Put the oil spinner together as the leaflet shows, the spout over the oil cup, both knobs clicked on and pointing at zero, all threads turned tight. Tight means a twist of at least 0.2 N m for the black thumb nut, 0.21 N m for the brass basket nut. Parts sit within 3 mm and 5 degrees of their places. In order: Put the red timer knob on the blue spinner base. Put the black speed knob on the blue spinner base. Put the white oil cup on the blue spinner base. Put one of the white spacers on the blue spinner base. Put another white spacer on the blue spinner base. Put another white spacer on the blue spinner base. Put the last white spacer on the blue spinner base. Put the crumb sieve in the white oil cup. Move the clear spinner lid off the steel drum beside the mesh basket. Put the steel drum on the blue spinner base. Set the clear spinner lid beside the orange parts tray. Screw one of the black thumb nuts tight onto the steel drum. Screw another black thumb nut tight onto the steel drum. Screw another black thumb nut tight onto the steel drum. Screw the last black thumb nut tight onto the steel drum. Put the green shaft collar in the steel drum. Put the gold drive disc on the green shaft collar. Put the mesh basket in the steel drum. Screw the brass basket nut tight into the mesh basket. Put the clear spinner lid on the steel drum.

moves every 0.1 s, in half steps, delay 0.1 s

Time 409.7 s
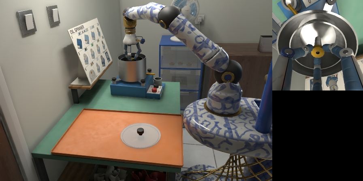C526 R487599561500600500400500491025t500480646i518511646m482509647e530535492

R498500499500620500500
R498500499500620500500e481516488
R498500499500620500500
R498500499500620500500
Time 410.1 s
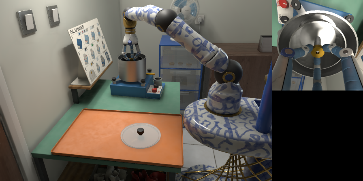C526 R487599561501600500430500571025t500479646i518510646m482508647e526538490

R498500499499620502500
R498502499500620500500e486518491
R498500499500620500500
R498500499500620500500
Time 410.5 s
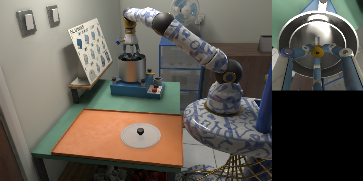C526 R487599561500600500510500599025t500480646i517511646m481509647e524541489

R500502500502620501500e484518491
R500502500502620501500t500511495i487494494m514493493
R498502499500620500500
R499500502500620500500
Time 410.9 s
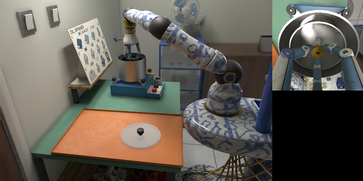C526 R487599561500600500583500555025t500480646i518511646m481509647e521544487

R499502502500620500500e486520498
R500502500500622500500
R500502500500622500500
R500502500500620500500e488520498
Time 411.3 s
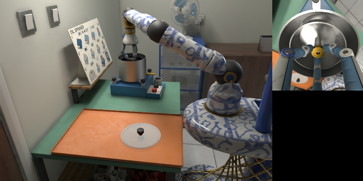C526 R487599561500600500596500471025t500481646i518512646m482510647e519548487

R502502501500620500500
R502502501500612500500
R502502501500572500500
hold
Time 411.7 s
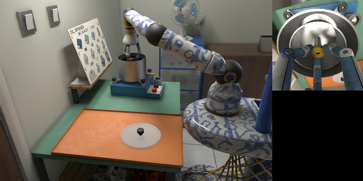C526 R487599561499600500551501414025t500480646i518511646m482509646e517550486

R500500500498504499500
hold
hold
Rt500506497i491497496m509494496
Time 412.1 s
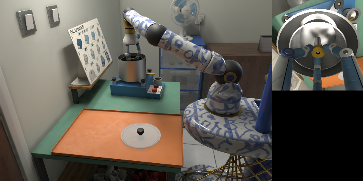C526 R487599561500600500549500413026t500479646i518512646m481509647e517551487

Rt500502499i497499499m503498499
Rt500499500i501500500m500501500
Rt500499500i501501500m499501500
Rt500499500i501501500m499501500
Rt500498500i502501500m498501500
Rt500497500i503502500m497502500
Ri502501500
Rt500498500
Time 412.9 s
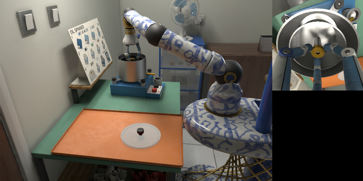C526 R487599561500600500549500413034t500475646i522514647m477512647e517551487

Ri501500500m499501500
R500500500500492500500t500499500
R500500500500452500500m500501500e501498498
R500498500500408500500
R500500500500386500500
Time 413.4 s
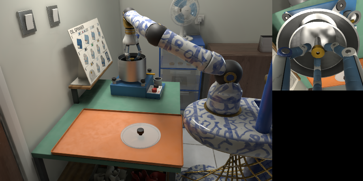C526 R487599561500600500568500427036t500474646i523514647m477513647e518550487

R502500501500380500500e509486499
R502498501502380501500
R500498500500380500500
R500498500500380500500e510486503
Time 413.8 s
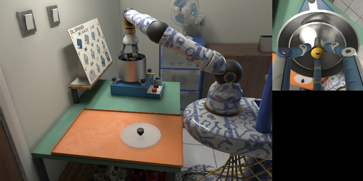C526 R487599561500600500600500505036t500474646i523514647m477513647e520546487

R500500500500380500500
R498500499500382500500
R500498500500382500500e511484504
R500498500500380500500
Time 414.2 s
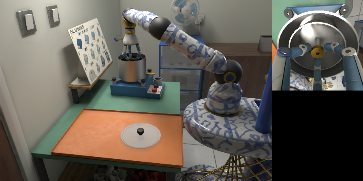C526 R487599561500600500560500580036t500474646i523514647m477513647e522543488

R500498500500380500500
R502500501500380500500e513486506
R500500500500380500500
R498500499498380499500
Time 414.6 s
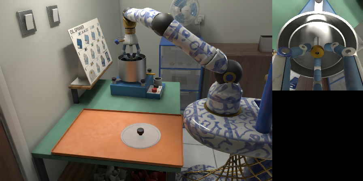C526 R487599561500600500476500597036t500474646i523514647m477513647e525540489

R500498500500382500500
R500498500500382500500e513486506
R501498498500380500500
R500500500500380500500
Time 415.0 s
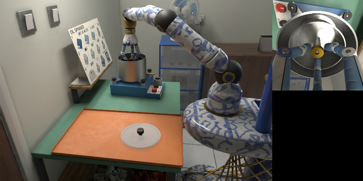C526 R487599561500600500410500544036t500474646i523514647m477513647e528536491

R502498501500382500500
R500498500500382500500e512492510
R500498500500380500500
R500500500500380500500
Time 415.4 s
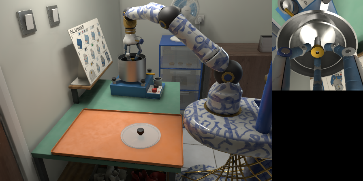C526 R487599561500600500409500459036t500474646i523514647m477513647e532534493

R500500500500380500500t500502501i498498500m503498500
R500500500500382500500t500504501i496497500m505497500
R500500500500382500500t500505500i496497500m505497500e512492508
R500498500502380501500t500506500i495497500m505497500
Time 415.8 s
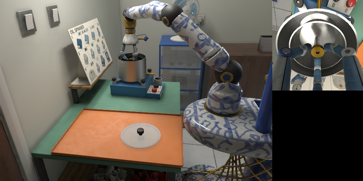C526 R487599561500600500473500404030t500477647i520512647m480511647e535532496

R500498500502396501500t500506500i499500500m501500500
R500498500500476500500t500504499i495496498m505498498
R500500500500564500500t500507496i490492495m510495495
R501500498500608500500t500510494i485490492m516491492e483510486
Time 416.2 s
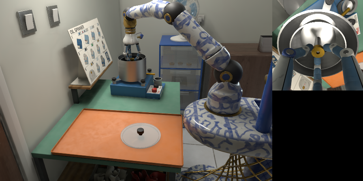C526 R487599561500600500514500401027t500480648i520512647m482511647e536531496

R500500500500618500500i484492492
R500500500500618500500t500511495m513491493
R500500500500616500500
R500498500500616500500i485494493m512491493
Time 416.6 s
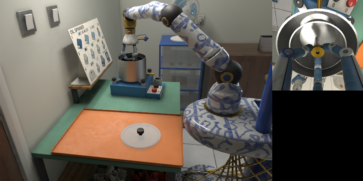C526 R487599561500600500435500424025t500479646i519510647m483510647e533533494

R500498500500618500500e481512488
R500500500500618500500
R500500500500616500500
R500498500500616500500
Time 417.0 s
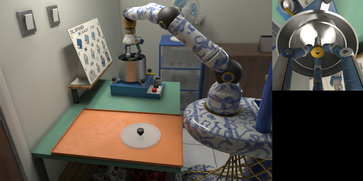C526 R487599561500600500400500500025t500479647i519510646m483510647e529535492

R500500500500618500500e482516490
R500500500500618500500
R498500499500616500500
R498500499499616502500e484516491
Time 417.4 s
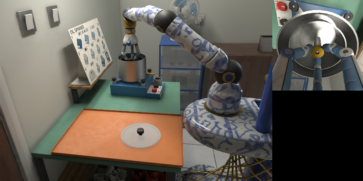C526 R487599561500600500435500576025t500479647i519510646m483510647e526539490

R498500499500616500500
R498500499500616500500
R500500500500618500500
R500500500500618500500e486516491
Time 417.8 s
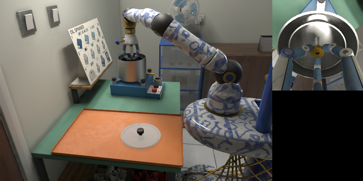C526 R487599561500600500514500599025t500479646i518511646m482510647e523542488

R500500500500616500500
R500500500500616500500
R500500500500616500500e489518495
R498500499500618500500
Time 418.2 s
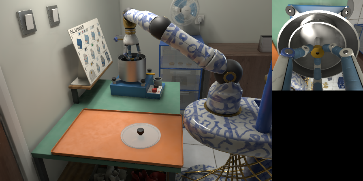C526 R487599561500600500584500554025t500480646i518511646m482510647e520545487

R498500499500618500500
R500500500500618500500e489518496
R500500500501616498500
R500500500501616498500
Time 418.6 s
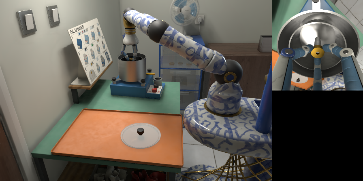C526 R487599561500600500596500471025t500480646i518511646m482510647e518549487

R500500500500610500500m513490493
R500500500500570500500
R500500500500526500500e494510498
Rt500509496i488494494m511491494
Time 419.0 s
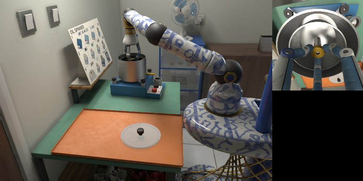C526 R487599561500600500561500421025t500480646i518511646m482510647e517551487

Rt500507497i490495495m509493495
Rt500505498i492496497m507494497
Rt500502499i497499499m502498499
Rt500499500i501500500m500501500
Ri501501500m499501500
Rt500499500i501501500m499501500
Rt500498500i502501500m498501500
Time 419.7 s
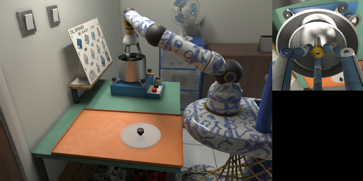C526 R487599561500600500561500421030t500477647i521513647m480512647e517551487

Rt500496500i503502500m497501500
Ri502501500m497501500
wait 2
R500498500500492500500m499501500
R500498500500452500500
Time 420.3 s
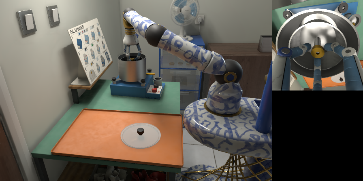C526 R487599561500600500561500421036t500474647i523514647m478513647e517551487

R500500500500410500500
R500500500500390500500
R500500500500386500500e508488500
R500498500500384500500
